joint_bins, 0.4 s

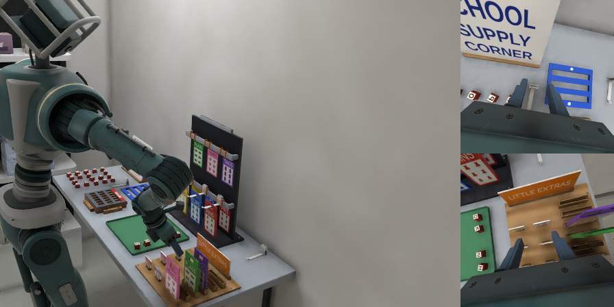R joints 61 64 -121 125 3 -57 102, 330 -262 91, 50 0 -87, 0 -100 0, 57. L joints 73 70 -121 86 -122 16 -139, 469 457 88, 50 -4 -87, -7 -100 0, 40. Torso joints 486. Base. Camera -288 -1354 866, 56 76 -34, 82 -57 7

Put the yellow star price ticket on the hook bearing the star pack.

110 115 121 96 102 144 153 131 107 113 134 106 116 114 143 92 127 128 128 128
